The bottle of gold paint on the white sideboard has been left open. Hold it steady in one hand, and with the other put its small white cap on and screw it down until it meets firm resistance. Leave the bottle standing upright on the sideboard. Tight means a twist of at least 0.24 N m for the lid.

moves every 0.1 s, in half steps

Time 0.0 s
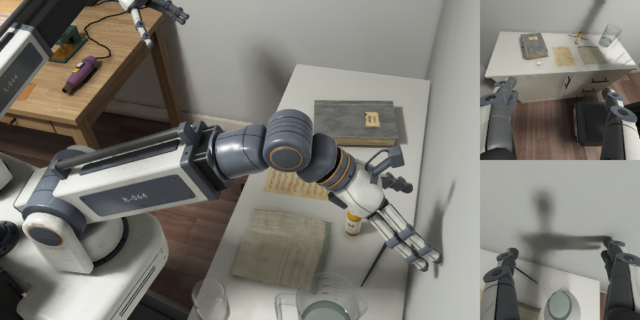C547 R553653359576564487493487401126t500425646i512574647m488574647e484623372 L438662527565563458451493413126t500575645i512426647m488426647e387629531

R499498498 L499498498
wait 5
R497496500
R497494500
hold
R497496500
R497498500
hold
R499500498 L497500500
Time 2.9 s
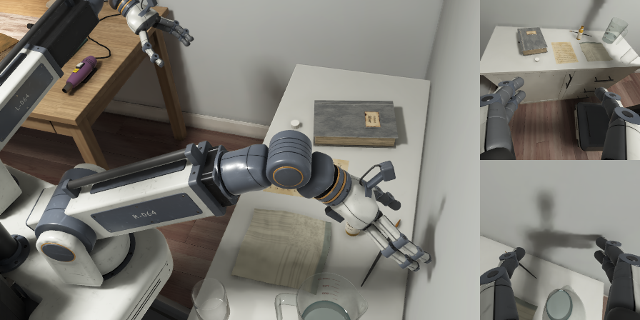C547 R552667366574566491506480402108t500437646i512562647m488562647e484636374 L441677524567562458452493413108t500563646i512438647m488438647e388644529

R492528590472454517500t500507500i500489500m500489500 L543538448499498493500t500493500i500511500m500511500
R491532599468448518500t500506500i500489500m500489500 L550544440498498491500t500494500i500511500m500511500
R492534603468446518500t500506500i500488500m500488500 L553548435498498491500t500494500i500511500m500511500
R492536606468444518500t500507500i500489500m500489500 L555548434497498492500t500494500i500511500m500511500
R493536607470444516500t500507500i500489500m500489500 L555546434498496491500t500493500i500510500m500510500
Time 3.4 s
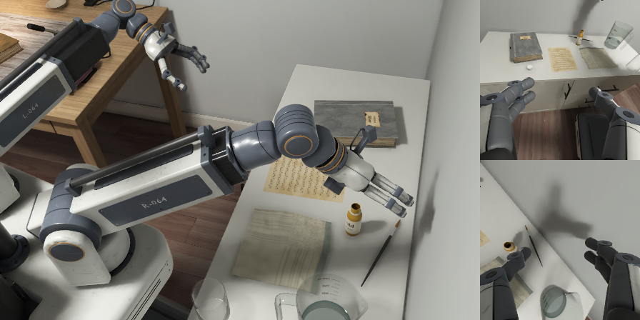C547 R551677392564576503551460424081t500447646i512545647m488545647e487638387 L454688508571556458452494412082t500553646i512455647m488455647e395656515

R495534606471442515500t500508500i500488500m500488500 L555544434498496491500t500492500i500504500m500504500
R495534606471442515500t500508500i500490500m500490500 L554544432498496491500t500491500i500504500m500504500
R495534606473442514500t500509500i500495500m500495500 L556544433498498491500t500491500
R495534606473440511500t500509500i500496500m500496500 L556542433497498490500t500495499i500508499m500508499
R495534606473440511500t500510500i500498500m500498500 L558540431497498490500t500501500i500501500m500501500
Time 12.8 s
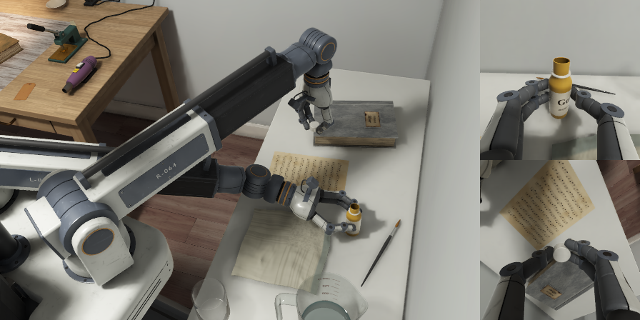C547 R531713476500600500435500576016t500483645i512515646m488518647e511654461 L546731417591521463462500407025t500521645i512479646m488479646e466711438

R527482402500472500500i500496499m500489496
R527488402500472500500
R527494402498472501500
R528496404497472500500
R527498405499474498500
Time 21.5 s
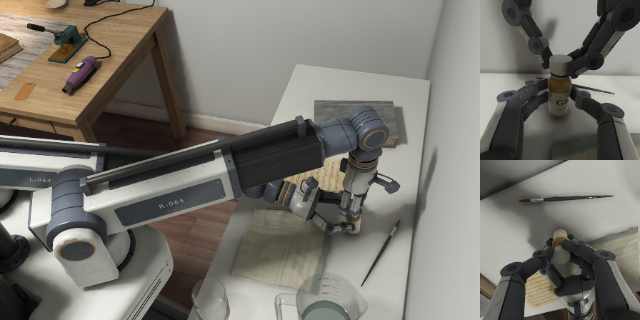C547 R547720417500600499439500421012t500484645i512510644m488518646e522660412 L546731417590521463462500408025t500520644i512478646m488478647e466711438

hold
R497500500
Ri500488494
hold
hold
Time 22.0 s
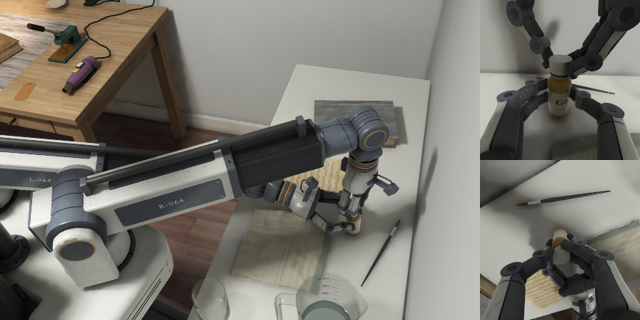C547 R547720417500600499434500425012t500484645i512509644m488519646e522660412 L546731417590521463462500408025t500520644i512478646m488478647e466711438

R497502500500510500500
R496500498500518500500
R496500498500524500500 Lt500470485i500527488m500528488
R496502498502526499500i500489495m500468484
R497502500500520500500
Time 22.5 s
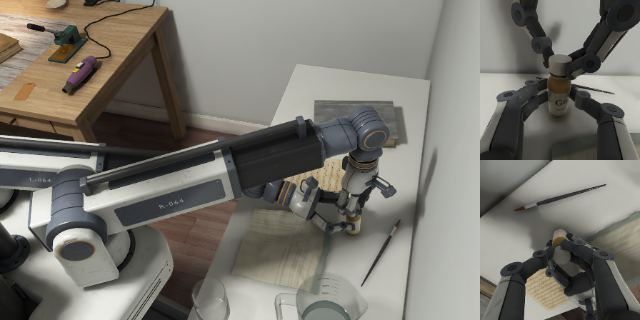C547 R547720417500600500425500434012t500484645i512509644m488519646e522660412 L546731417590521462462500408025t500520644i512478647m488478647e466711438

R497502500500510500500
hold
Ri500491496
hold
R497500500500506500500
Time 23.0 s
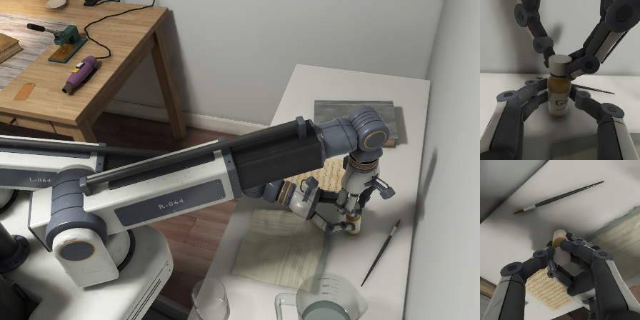C547 R547720417500600500422500437011t500485644i512507643m488520646e522660412 L546731417590521463462500408025t500520644i512478646m488478647e466711438

R496500498500516500500i500493497m500466483
R494502499500524500500i500500501m500464482
R494502499500528500500i500503502m500463481
R497500500500526500500 Lt500471486m500529487
R497500500
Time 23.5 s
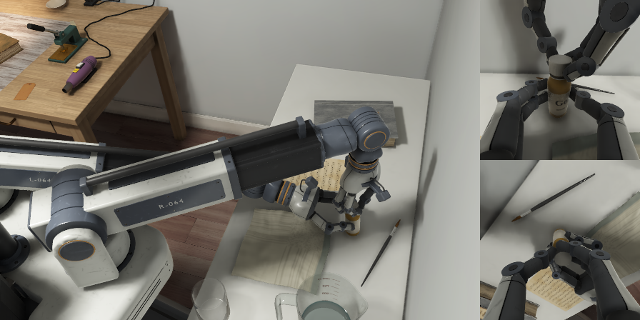C547 R547720416500600500413500450007t500487644i512502642m488521646e522660411 L545731417590521463462501408025t500520644i512478646m488478647e466711438

hold
hold
R498498501500500500500
Ri500504502m500463480
R497498500
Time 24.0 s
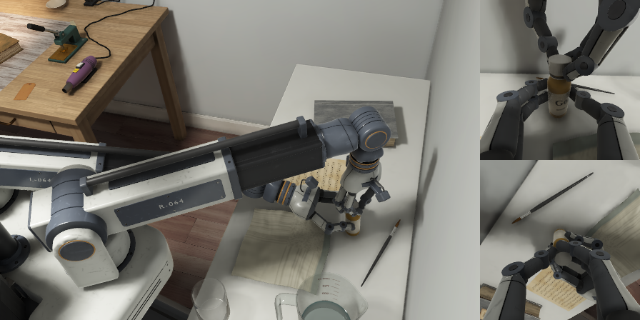C547 R547720416500600500412499453007t500487644i512502642m488521646e523660411 L546731417590521463462500408025t500520644i512478646m488478647e466711438

hold
R497498500
R498498501500500500500
hold
Rt500527484i500504502m500461479
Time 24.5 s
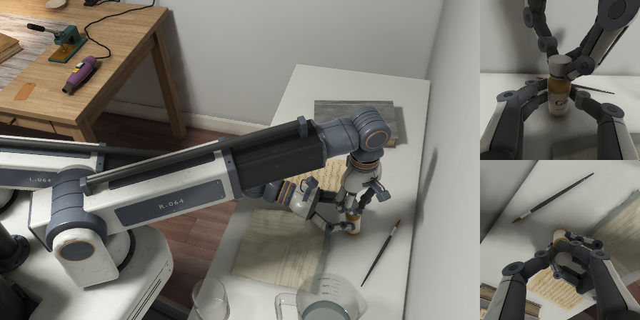C547 R547720416499600499412499453007t500488644i512503642m488522646e523660412 L546731417590521463462500408025t500520644i512478646m488478647e466711438

hold
Rt500517492i500502502m500475490
Rt500503499i500501500m500495499
Rt500499500m500501500
R497498500t500498500i500503500m500502500
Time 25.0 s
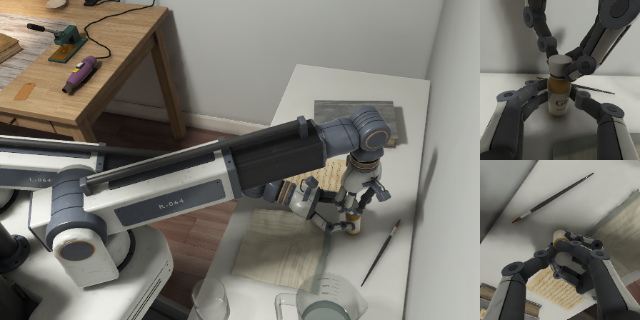C547 R547720417499600499412499453009t500486644i512502642m488523647e523660412 L546731418590521463462500408025t500520644i512478646m488478647e466711438

Rt500497500i500505501m500503500
Rt500494500i500513502m500505500
Rt500488501i500523504m500507500
Rt500490501i500526504m500504500
Ri500520503m500499500
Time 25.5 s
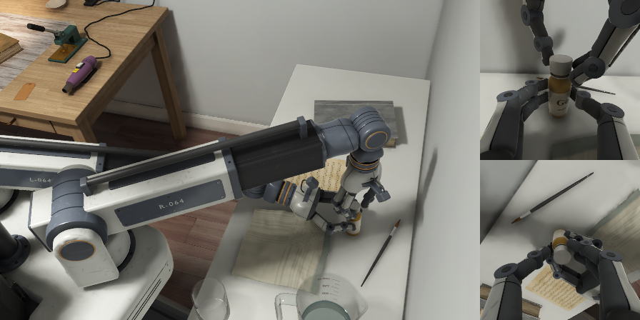C547 R547720416499600500412499453034t500475645i512522645m488530647e523660411 L546731417591521463462500407025t500520644i512479646m488478646e466711438

Ri500506501m500497500
R496496501i500498500m500497500
R488496504502502499500i500496500
R484494505502486499500
R487494503500446500500
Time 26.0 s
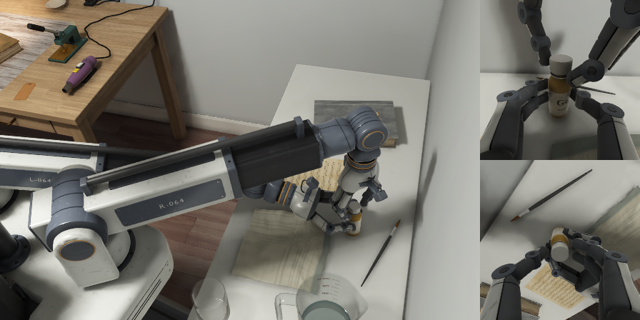C547 R546720417500600500413500451037t500473645i512527646m488527647e521660412 L546731417591521463462500407025t500520644i512479646m488478646e466711438

R494496499500406500500
R497498500500386500500
R497498500500384500500
R498496501500384500500
R498496501500384500500
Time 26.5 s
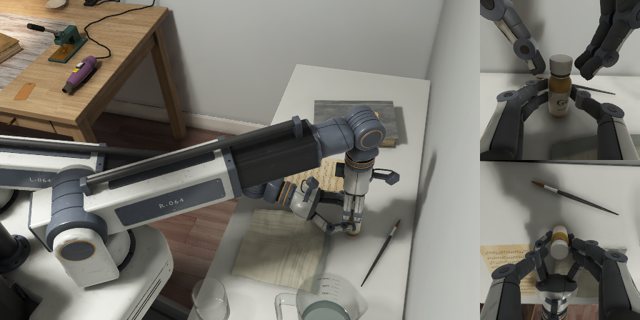C547 R545720417499600500474500403036t500473645i512526646m488527647e521660412 L546731417591521463462500407025t500520644i512479646m488478646e466711438

R497496500502384499500
R497498500502400499500
R499498498500440500500
hold
hold
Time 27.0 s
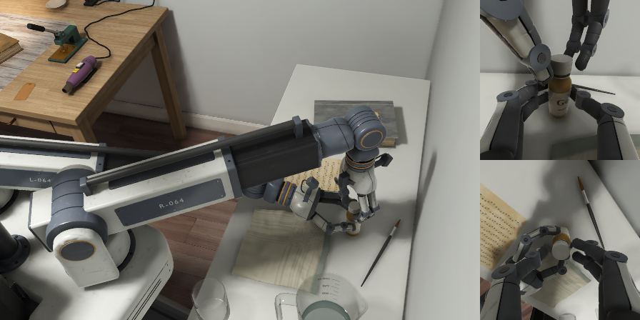C547 R545720417499600500548500412036t500473645i512526646m488527647e521660412 L546731417591521463462500407025t500520644i512479646m488478646e466711438

Rt500505500i500495500m500495500
hold
Rm500495500
Rt500504500i500495500m500495500
Rt500504500m500495500
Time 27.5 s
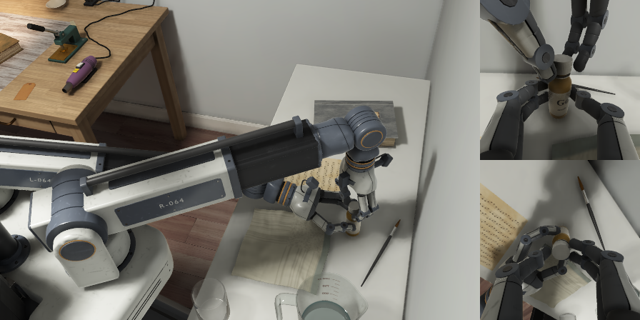C547 R545720417499600500548500412026t500478645i512521646m488521647e521660412 L546731417591521463462500407025t500520644i512479646m488478646e466711438

Rt500504500i500495500m500495500
Rt500504500i500495500m500495500
Rt500499500i500501500m500495500
Rt500499500i500501500m500495500
Rt500504499i500496499m500497499 Lt500471486m500529486
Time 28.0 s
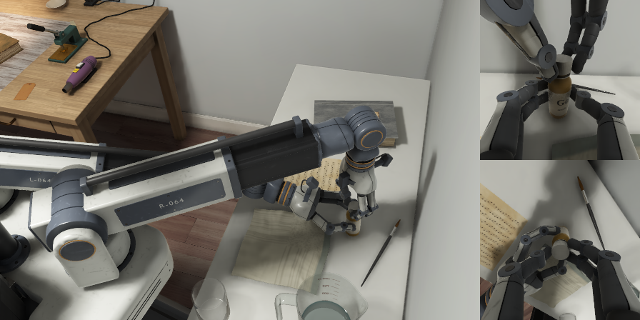C547 R545720417499600500548500412020t500480646i512519647m488515647e521660412 L546731417591521463462500407025t500520644i512479646m488478646e466711438

Rt500518493i500486495m500489495
Rt500526488i500479492m500482492
hold
Ri500480492m500483492
Rt500523489i500479492m500482492
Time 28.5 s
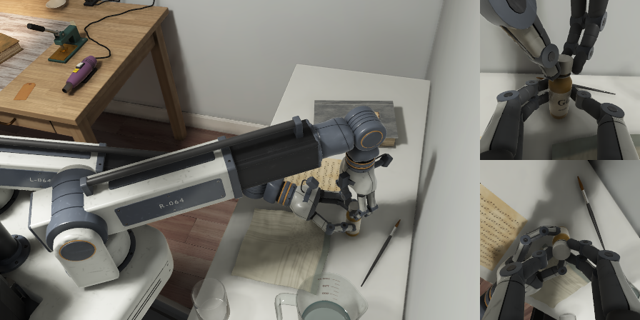C547 R545720417499600500548500412015t500484645i512518647m488513646e521660412 L546731417591521463462500407025t500521644i512479646m488479646e466711438

Ri500479491
Rt500524488i500478491
Rt500525487m500481491
Ri500477490
Rt500526487m500480491
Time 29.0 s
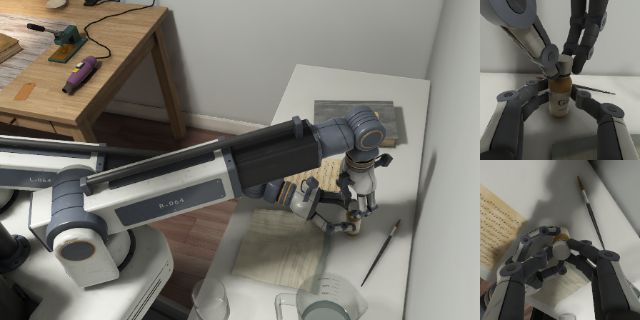C547 R545720417500600500548500412015t500484645i512518646m488513646e521660412 L546731417591521463462500407025t500521644i512479646m488479646e466711438

R497494502i500476490
Rt500527485m500479490
Ri500475489
R497494500t500528485m500478490
Ri500474488m500478489
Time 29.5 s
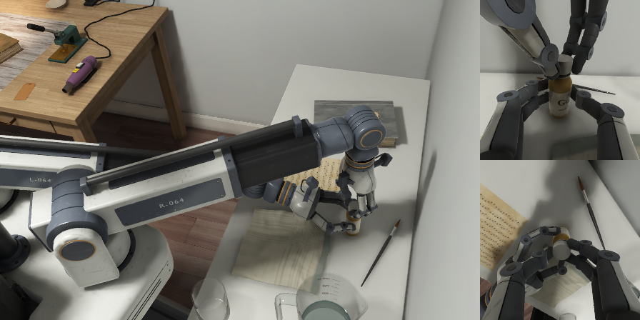C547 R545720417500600500548500412014t500484644i512518646m488513646e521660412 L546731417591521463462500407025t500521644i512479646m488479646e466711438

Rt500529484i500473488m500477489
R498496501500520500500i500473487
R498498501500546500500t500530483i500472487m500476488
R500498503500564500500
R500498503502568499500
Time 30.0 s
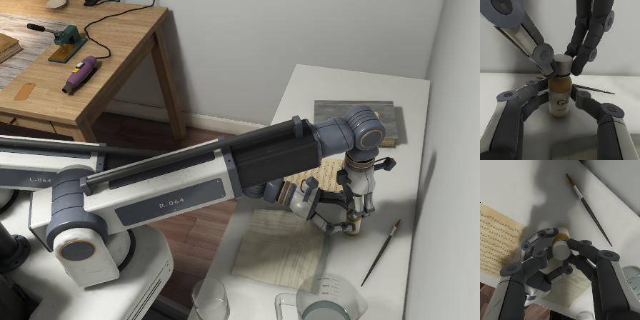C547 R545720417500600499524500403014t500484644i512517646m488513646e521660412 L546731417590521463462500408025t500521644i512479646m488479646e466711438

R497496500500492500500
hold
L498496501500498500500
hold
hold
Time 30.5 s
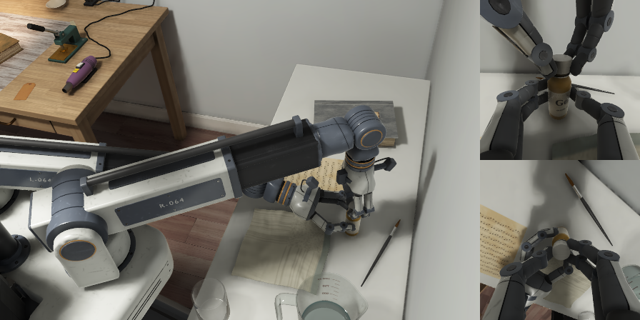C547 R545720417500600499528500404014t500484644i512518646m488513646e521660412 L546731417590521462462500408025t500520644i512478646m488478646e466711438

hold
R497498500500514500500
R497500500500526500500
R497502500500534500500
R498502501500536500500
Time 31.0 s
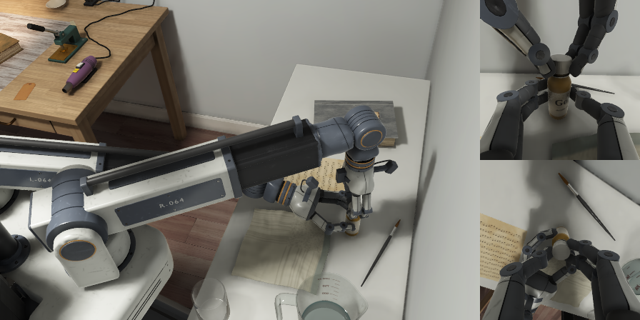C547 R545720417500600499518499402014t500484644i512517646m488513646e521660412 L546731417590521462461500408025t500520644i512478647m488478646e466711438

R498502501500538500500
R500500500500536500500
R499500498500524500500i500470486m500483492
R499500498500512500500i500467484m500493497
Ri500466483m500497499
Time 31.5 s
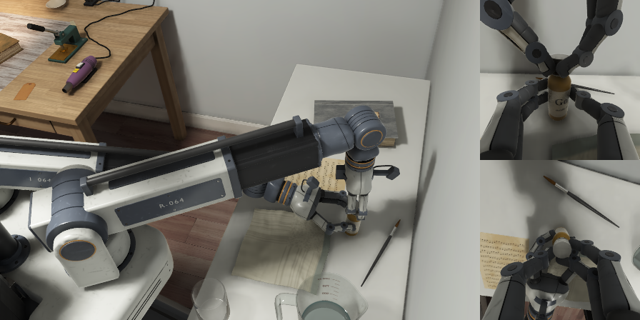C547 R545720418500600499494499400007t500486643i512520647m488500641e521660412 L546731417590521462461500408025t500520644i512478647m488478646e467711438

hold
hold
R497496500500500500500
hold
Ri500465482m500497499
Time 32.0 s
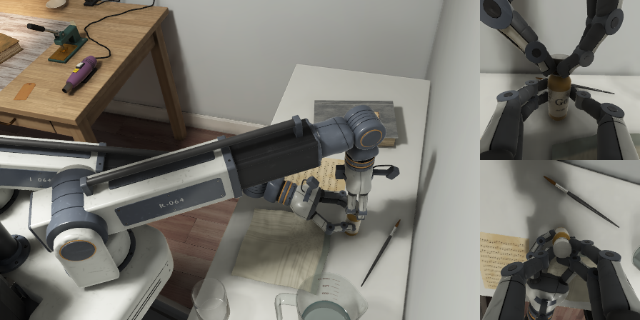C547 R545720418500600499494499400007t500487643i512520647m488501642e521660413 L546731417590521462461500408025t500520644i512478647m488478646e466711438

hold
Rt500518491i500476490m500498499
Rt500505498i500494498m500499499 Lt500472487i500528487
Rt500499500i500501500m500501500
Rt500498500i500502500m500502500
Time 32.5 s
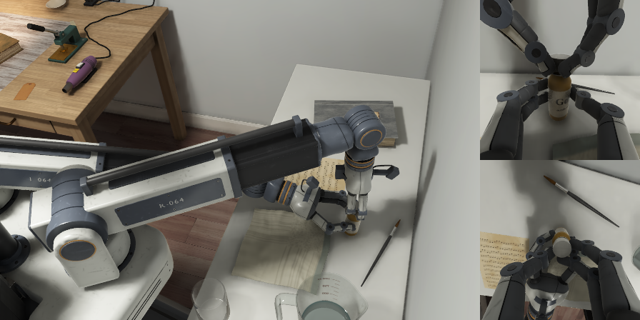C547 R545720418500600499494499400009t500486644i512522647m488502642e521660413 L546731417590521462461500408025t500520644i512478647m488478646e466711438

R500498500t500497500i500503500m500504500
Rt500495500i500504500m500508501
Rt500492501i500503499m500518503
Ri500500499m500522504 Lt500469485i500526488m500527488
Rt500496501i500498499m500522504
